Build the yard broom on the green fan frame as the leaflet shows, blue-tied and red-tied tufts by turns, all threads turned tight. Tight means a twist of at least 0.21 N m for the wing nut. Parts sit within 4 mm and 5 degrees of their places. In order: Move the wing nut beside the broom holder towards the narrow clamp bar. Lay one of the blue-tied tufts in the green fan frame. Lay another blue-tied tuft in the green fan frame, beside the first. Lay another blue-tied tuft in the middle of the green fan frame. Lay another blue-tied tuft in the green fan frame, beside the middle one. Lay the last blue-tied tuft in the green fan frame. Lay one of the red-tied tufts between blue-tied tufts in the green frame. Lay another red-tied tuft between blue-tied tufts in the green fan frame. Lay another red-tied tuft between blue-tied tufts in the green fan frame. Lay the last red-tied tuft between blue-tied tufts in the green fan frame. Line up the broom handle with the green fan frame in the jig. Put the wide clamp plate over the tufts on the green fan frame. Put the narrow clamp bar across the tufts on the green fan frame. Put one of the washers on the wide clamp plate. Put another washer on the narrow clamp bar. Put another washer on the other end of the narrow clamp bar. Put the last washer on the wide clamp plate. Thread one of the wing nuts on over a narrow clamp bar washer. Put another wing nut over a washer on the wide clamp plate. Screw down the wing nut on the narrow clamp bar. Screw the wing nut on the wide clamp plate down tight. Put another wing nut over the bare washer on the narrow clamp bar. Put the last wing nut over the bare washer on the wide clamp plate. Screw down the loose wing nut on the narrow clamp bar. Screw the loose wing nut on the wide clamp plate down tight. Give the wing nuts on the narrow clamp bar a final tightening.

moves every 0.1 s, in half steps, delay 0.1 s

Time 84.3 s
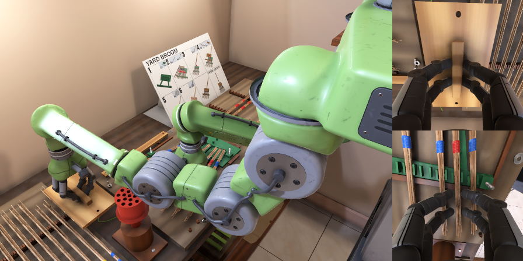C537 R498671415499600499587501451012t518486646i518514646m482515646r482485647e574628415 L415665399500600500436500423012t518513646i518485646m482486646r482513646e484619366

R540468580499538498500
R551488602499556498500t500499500i500501500
R557498610500566500500e538502522 Le498496501
R557498610502572499500
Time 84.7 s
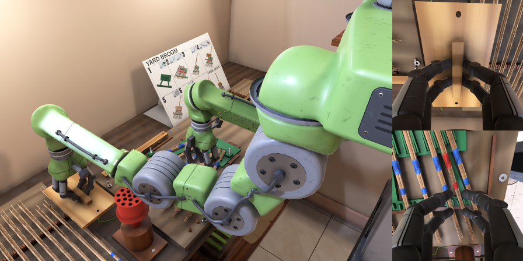C537 R508667434499600499564500423014t518485646i518515646m482515646r482485647e582626420 L415665399500600500436500423012t518513646i518485646m482486646r482513646e484618366

R559500610501574498500
R561500609501576498500
R562500607501580498500
R563500602501580498500
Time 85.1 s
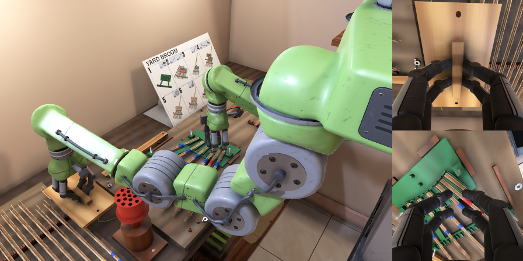C537 R519667454499600499520499402014t518485646i518515646m482515646r482485647e587625422 L415665399500600500436500423012t518513646i518485646m482486646r482513646e484618366

R565500600502580499500e507492508 Le496508501
R564500598502580499500
R565500596502580499500
R566500591501580498500
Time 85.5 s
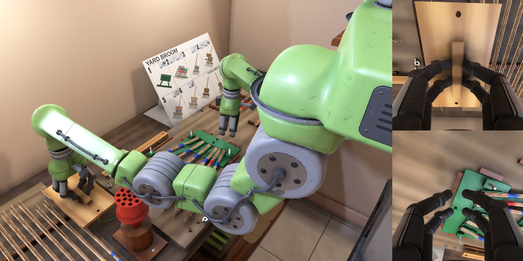C537 R533667475499600499463499407014t518484646i518515646m482515646r482485647e590623425 L416665399500600500436500423012t518513646i518485646m482486646r482513646e483620366

R570498590501582498500
R571498588502580499500
R575498586502580499500
R577498586502580499500
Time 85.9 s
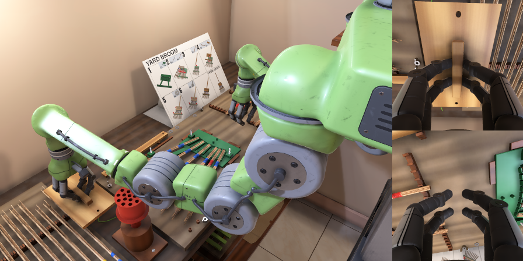C537 R550667496499600499413499450014t518484646i518515646m482515646r482485647e591621433 L415665399500600500436500423012t518513646i518485646m482486646r482513646e483620366

R579500585502580499500
R582500587501580498500
R588498587501580498500
R590498586502578499500
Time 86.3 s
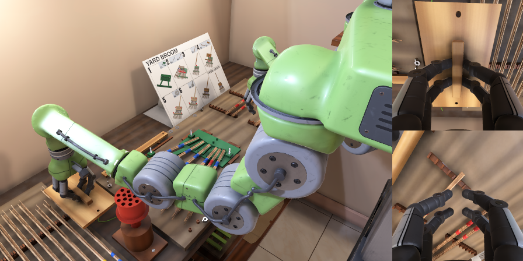C537 R567667513500600499400500507014t518484646i518515646m482515646r482485647e593618442 L416665399500600500436500423012t518513646i518485646m482486646r482513646e484620366

R591500584504574499500
R589498582504570499500
R582502574502560499500
R570508561502546499500
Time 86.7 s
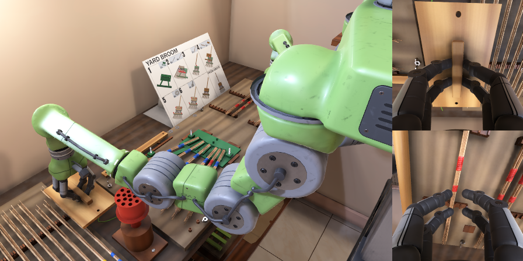C537 R586667530499600499416500554014t518484646i518515646m482515646r482485647e597615455 L416665399500600500436500423012t518513646i518485646m482486646r482513646e484620366

R547520538504526499500
R522526517504510499500
R506518505
R502506499
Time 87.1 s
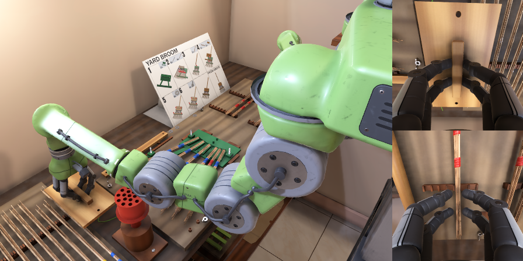C537 R592672535500600499423500564014t518484646i518515646m482515646r482485647e599615459 L416665399500600500436500423012t518513646i518485646m482486646r482513646e484620366

hold
hold
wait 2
R499498496
hold
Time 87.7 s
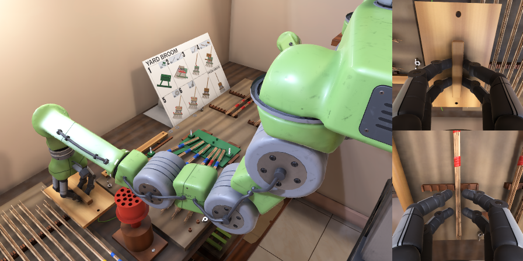C537 R592672535500600500423500564014t518484646i518515646m482515646r482485647e599616458 L416665399500600500436500423012t518513646i518485646m482486646r482513646e484620366

hold
hold
R509504510
R519512522
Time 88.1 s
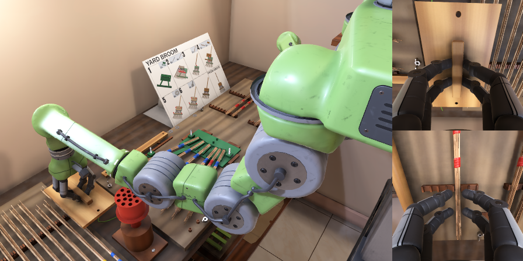C537 R592672535500600500423500564014t518484646i518515646m482515646r482485647e599616459 L416665399500600500436500423012t518513646i518485646m482486646r482513646e484619366

R519516522
R513516515
R508516506
R504514501
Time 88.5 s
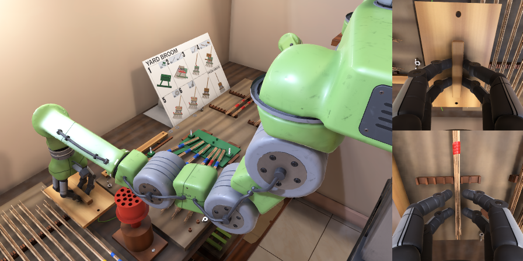C537 R595676540500600500423500564014t518484646i518515646m482515646r482485647e600617463 L416665399500600500436500423012t518513646i518485646m482486646r482513646e484620366

R501512498
R499508498
hold
R501500498
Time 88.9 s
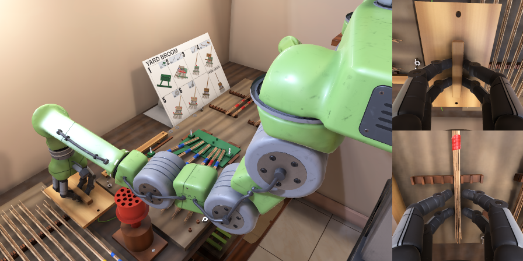C537 R596679540500600500423500564014t518484646i518515646m482515646r482485647e600618463 L416665399500600500436500423012t518513646i518485646m482486646r482513646e484620366

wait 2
Rt500502500i500498500m500498500r500503500
Rt500505500i500496500m500496500r500505500
Rr500505500
Rt500505500i500496500m500496500r500506499
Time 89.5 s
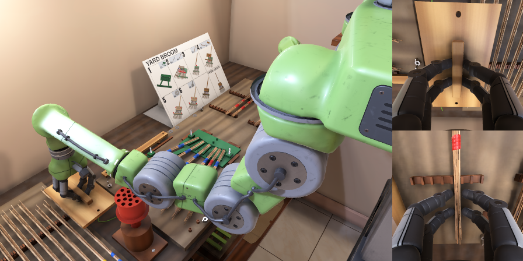C537 R596679540500600500423500564010t518487647i518513646m482514646r482487647e600618462 L416665399500600500436500423012t518513646i518485646m482486646r482513646e484620366

Rt500501499i500498499m500498499r500504498
Rt500503498i500495498m500494497r500506497
R501496498
R501478498m500494498
